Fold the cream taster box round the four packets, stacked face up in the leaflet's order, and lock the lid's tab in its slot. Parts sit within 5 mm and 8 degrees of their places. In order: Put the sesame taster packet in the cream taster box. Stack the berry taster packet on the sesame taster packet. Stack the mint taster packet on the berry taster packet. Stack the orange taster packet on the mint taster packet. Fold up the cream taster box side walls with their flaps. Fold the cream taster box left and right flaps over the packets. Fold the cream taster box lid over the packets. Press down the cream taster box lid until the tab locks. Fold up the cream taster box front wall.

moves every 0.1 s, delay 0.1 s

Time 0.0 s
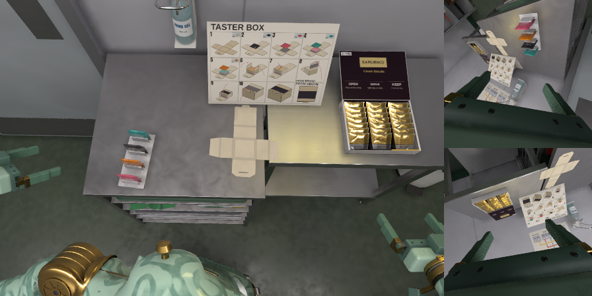C569 R606691280490556583401487497110e605713187 L389694314564559550425533557110e356704228

hold
B501498503
B503492512
B505483525
B508475538
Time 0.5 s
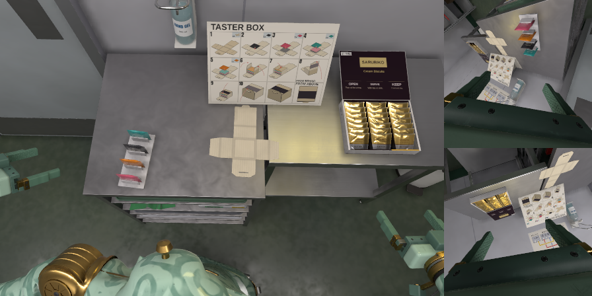C569 R606691283489556582401488495110e607713188 L389694312563558551424533556110e357704227

B511467549
B514461559
B517456567
B519451574
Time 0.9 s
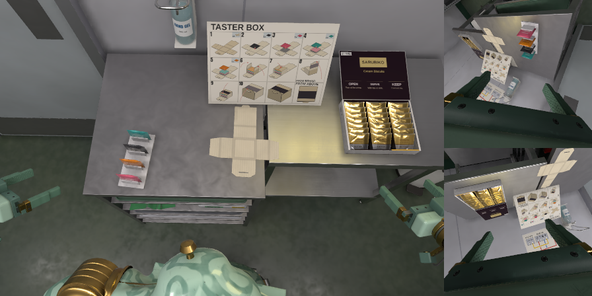C569 R610691302476556580403488480110e622713206 L390694298555559560416533544110e370704210

B520448579
B520447581
B520447580
B520448578
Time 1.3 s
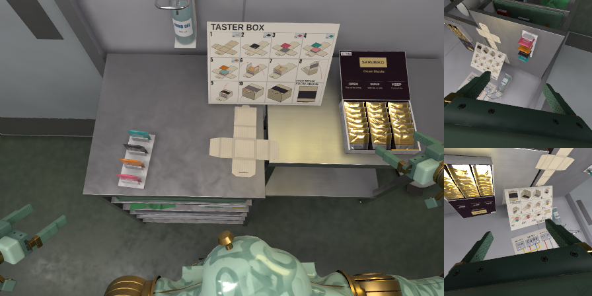C569 R610691327461556574409487461110e643713240 L395694281542559569409533527110e395704188

B519451574
B517455568
B514461559
B511467549
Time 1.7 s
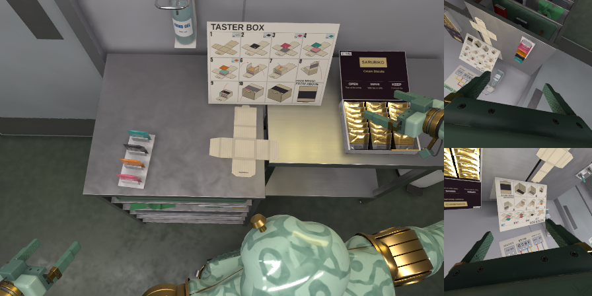C569 R604691355446556563419487443110e655713276 L405694263526559577406533507110e424704173

B509475537
B506483525
B503492512
hold
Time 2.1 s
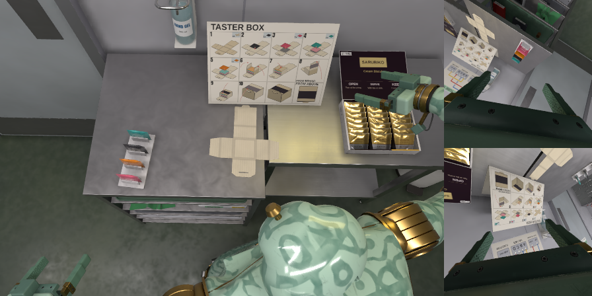C569 R599691369439556557427487433110e658713296 L411694255517559579406533495110e441704167

hold
hold
hold
hold
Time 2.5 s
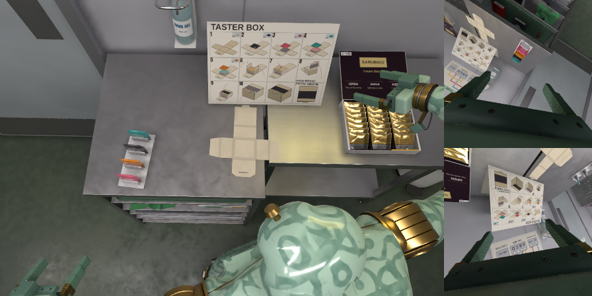C569 R598691369439556557427488433110e658713297 L411694254517559579406533495110e441704167

hold
hold
L500499501
L502498505502501499500
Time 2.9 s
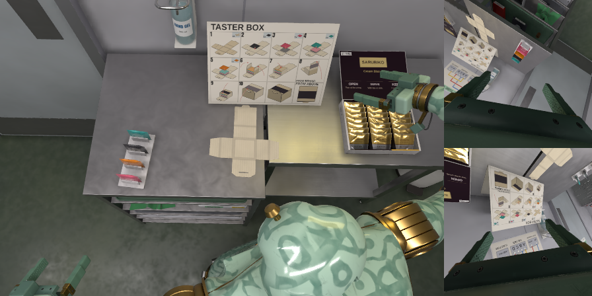C569 R598691369439556557426487433110e658713297 L411694254517559579406533495110e441704167

L503496510505501497500
L504493516508502495500e496504505
L506489522510502494500e494505507
L509485527513503492500e492507511
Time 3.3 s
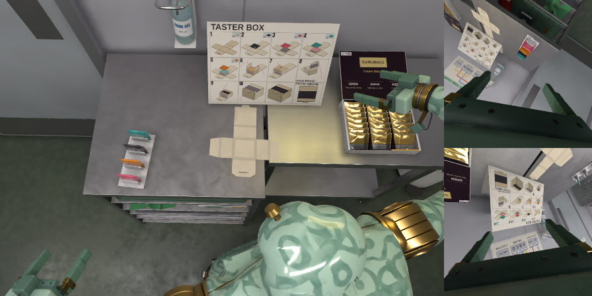C569 R598691369439556557426487433110e658713297 L412692259521551583408538500110e440705169

L511480532516503489500e490510515
L511475535517504486500e488510516
L512470537519504483500e487510519
L513464537520504479500e486509521
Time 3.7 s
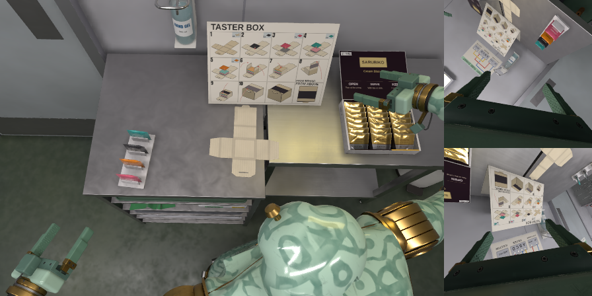C569 R598691369439556557426487433110e658713297 L416683273532528590415551515110e435708174

L512459537520503475500e486510523
L509455536520503471500e485509526
L506452535518504467500e484507528
L501453534516504463500e483505529
